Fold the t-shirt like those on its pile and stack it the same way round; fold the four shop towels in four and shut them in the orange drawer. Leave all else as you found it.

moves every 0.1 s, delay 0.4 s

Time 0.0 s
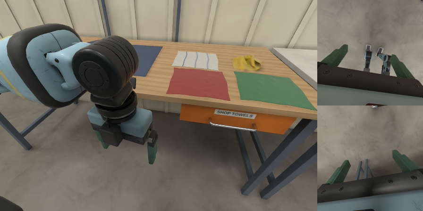C539 R574575252499600499406500533110e612486194 L482580297500600499594500467110e407536309 E520539

hold
R500498500 L500498500
R500495500e504500500 L500495500e501501500
R500490500e507498500 L500490500e502500500
R500486500e506493500 L500486500e502496499
R500482500e505489499 L500482500e502491499
R500478500e504486498 L500478500e502488498
R500474500e503484496 L500474500e502486498
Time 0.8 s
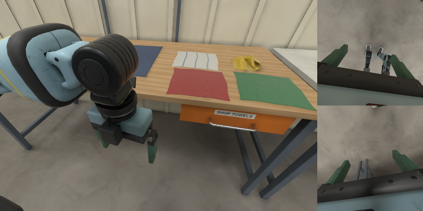C539 R574575253499600500406500533110e613488194 L482580297500600500594500467110e407537309 E520539

R500475500e502483496 L500475500e502484498
R500479500501500500500e501483498 L500479499501500500500e501484498
R500481500e500482499 L500481500e500484498
R500480500e500482500 L500480500e500483498
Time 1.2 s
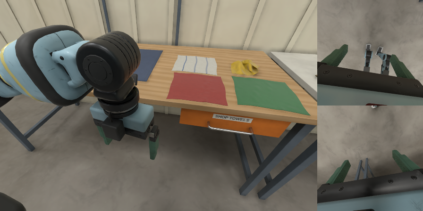C539 R575574255499600500406500533110e616491196 L483579299500600500594500467110e409542311 E520539

R500479500e500481499 L500479500e500483498
R500478500e499481499 L500478500e500482498
R500479500e499481499 L500479500e500482497
R500479500e499481499 L500479500e500482497
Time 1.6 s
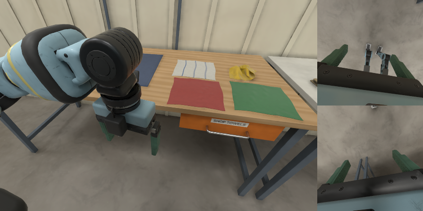C539 R576573257499600501406499533110e617493197 L484578301500600501594500467110e410544313 E520539

R500480500e499480499 L500479500e500482497
R500479500e499479499 L500479500e500482497
R500478500e498478499 L500478500e500480496
R500477500e498478498 L500477500e499479496
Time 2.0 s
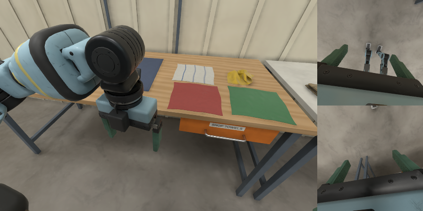C539 R577573260499600501406499533110e618494199 L484578304500600501594500467110e411545314 E520539

R500479500e498479498 L500479500e499480495
R500480499501500499500e498479498 L500480500e499481495
R500480499e497478498 L500480500501500500500e499480494
R500480500e497477499 L500480500e499480493
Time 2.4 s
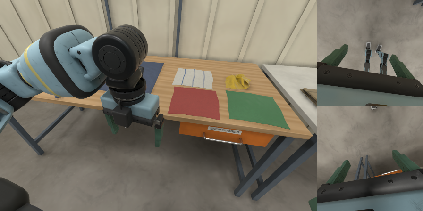C539 R578574263499600501406499533110e619495202 L486578307500600501594500467110e413547316 E520539

R500478500e496476499 L500479499e499479492
R500477500e495475498 L500477500e498477491
R500480500e495476498 L500480500e498479490
R500482500e494477499 L500482500e498481489
